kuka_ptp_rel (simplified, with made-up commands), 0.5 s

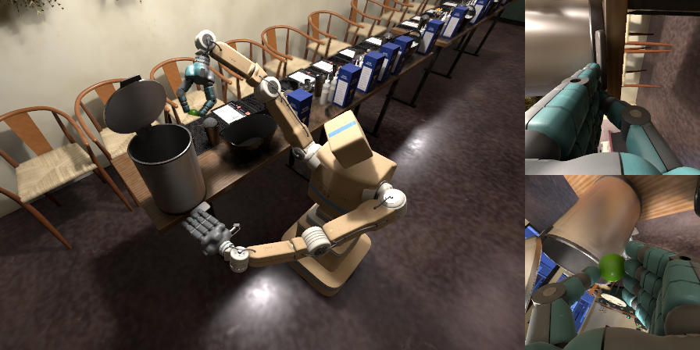R joints 7 143 34 -15 104 7, 470 -555 378, 57 27 -77, -76 53 -38, 36, tips 0 -33 180, 43 29 184, 14 29 184, -14 29 184, -43 29 184. L joints 84 -8 35 -99 60 110, 705 -330 -1, 6 -99 -15, -2 14 -99, 0, tips 0 -16 179, 43 -29 198, 14 -29 198, -14 -29 198, -43 -28 198. Torso joints 228. Camera 902 284 964, -47 -48 -74, -71 71 -1

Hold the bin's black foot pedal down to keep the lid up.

R: PTP_REL {A1 4.57, A2 -1.09, A3 4.37, A4 -1.68, A5 -2.46, A6 3.03}
R: GRIP(21.3)
L: PTP_REL {A1 -0.12, A2 0.02, A3 0.22, A4 -0.08, A5 0.05, A6 0.11}
L: SET_index({index_x 0.0, index_y 9.2, index_z -4.2})
L: SET_middle({middle_x 0.0, middle_y -11.8, middle_z 1.8})
L: SET_ring({ring_x 0.0, ring_y 0.2, ring_z -0.1})
L: SET_little({little_x 0.0, little_y -1.5, little_z -0.1})
